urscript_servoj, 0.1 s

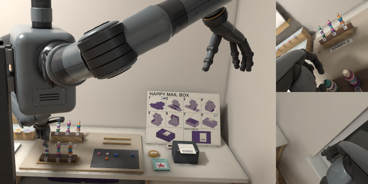R joints 7 106 18 101 -80 75 -162, 498 -346 607, 0 0 -100, 100 0 0, 96, tips 17 -13 122, 29 106 123, 6 107 125, -18 107 121. L joints -58 59 -37 128 -29 -78 149, 97 365 101, 1 -1 -100, -11 -99 1, 10, tips 17 -27 108, 26 -65 110, 6 -43 73, -13 -40 65. Torso joints 832. Base. Camera -92 -1062 782, 40 87 -28, 91 -40 5
servoj([0.1251, 1.8443, 0.3093, 1.7710, -1.3983, 1.3069, -2.8196]) # right
rq_move(0) # right
set_thumb([0.017, -0.013, 0.122]) # right
set_index([0.029, 0.106, 0.123]) # right
set_middle([0.006, 0.107, 0.125]) # right
set_ring([-0.018, 0.107, 0.121]) # right
servoj([-1.0127, 1.0369, -0.6521, 2.2373, -0.5007, -1.3586, 2.6016]) # left
rq_move(227) # left
set_thumb([0.017, -0.027, 0.108]) # left
set_index([0.026, -0.065, 0.110]) # left
set_middle([0.006, -0.043, 0.073]) # left
set_ring([-0.013, -0.040, 0.065]) # left
set_torso([0.832])
set_base([0.000, 0.000, 0.0000])

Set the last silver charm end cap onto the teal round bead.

servoj([0.1258, 1.8536, 0.3024, 1.7693, -1.3909, 1.2996, -2.8200]) # right
servoj([-1.0544, 1.0847, -0.5558, 2.3260, -0.4066, -1.3894, 2.5814]) # left
rq_move(228) # left
set_thumb([0.017, -0.028, 0.108]) # left
set_index([0.026, -0.065, 0.109]) # left
set_middle([0.006, -0.044, 0.075]) # left
set_ring([-0.013, -0.040, 0.066]) # left
set_base([0.000, 0.000, 0.0001])
